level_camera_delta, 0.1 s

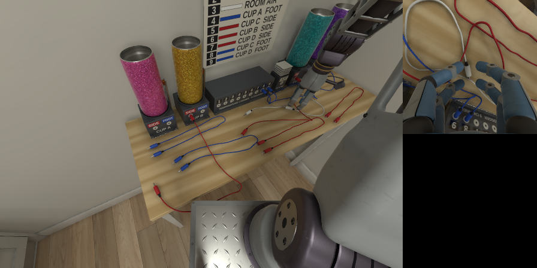R 399 441 475, -2 100 2, -55 1 -83, 20, tips 19 -18 147, 18 18 147, -18 18 147, -18 -18 147. Base. Head 0 55. Camera 493, 0 82 58, 100 0 0

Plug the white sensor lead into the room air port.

R497502503500500500501t500499500i500500500m500500500r500500500 B500500500
